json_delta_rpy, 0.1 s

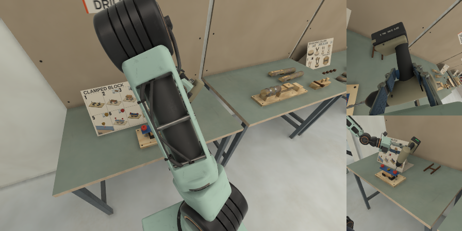R 606 -222 306, 70 -57 -43, -2 -61 79, 53. Base. Head -21 46. Camera -3 105 779, 65 -25 -72, -36 -93 0

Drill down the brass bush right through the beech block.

{"arm": {"position": {"x": 0.7, "y": 18.6, "z": 7.3}, "rotation": {"roll": -4.1, "pitch": -0.8, "yaw": 0.4}, "grip": 0.18}}
